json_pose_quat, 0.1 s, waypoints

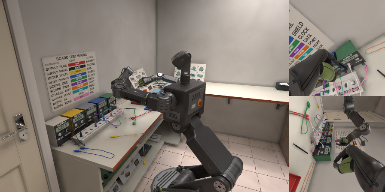R 590 -135 199, 74 39 -54, -26 92 31, 0, tips 15 43 123, 18 54 125, 6 44 68, -10 41 60, -22 41 55. L 625 113 206, 10 10 -99, -91 -40 -13, 10, tips 15 -29 124, 16 -64 125, 6 -44 75, -10 -40 66, -21 -39 59. Base. Camera -581 1045 665, 65 -69 -32, -74 -68 -2
{"right": {"position": [0.590, -0.135, 0.199], "rotation": [0.435, -0.047, 0.877, 0.200], "gripper": 0.000, "thumb": [0.015, 0.043, 0.123], "index": [0.018, 0.054, 0.125], "middle": [0.006, 0.044, 0.068], "ring": [-0.010, 0.041, 0.060], "little": [-0.022, 0.041, 0.055]}, "left": {"position": [0.625, 0.113, 0.206], "rotation": [0.071, -0.837, 0.543, -0.013], "gripper": 0.010, "thumb": [0.015, -0.029, 0.124], "index": [0.016, -0.064, 0.125], "middle": [0.006, -0.044, 0.075], "ring": [-0.010, -0.040, 0.066], "little": [-0.021, -0.039, 0.059]}, "base": [0.000, 0.000, 0.000]}

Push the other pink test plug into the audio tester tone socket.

{"right": {"position": [0.590, -0.134, 0.199], "rotation": [0.438, -0.047, 0.875, 0.201], "thumb": [0.015, 0.045, 0.123], "index": [0.017, 0.052, 0.125], "middle": [0.006, 0.044, 0.069], "ring": [-0.010, 0.040, 0.061], "little": [-0.021, 0.040, 0.055]}, "left": {"position": [0.627, 0.108, 0.200], "rotation": [0.063, -0.864, 0.498, -0.025], "index": [0.015, -0.065, 0.125], "middle": [0.006, -0.044, 0.074], "little": [-0.021, -0.039, 0.060]}}
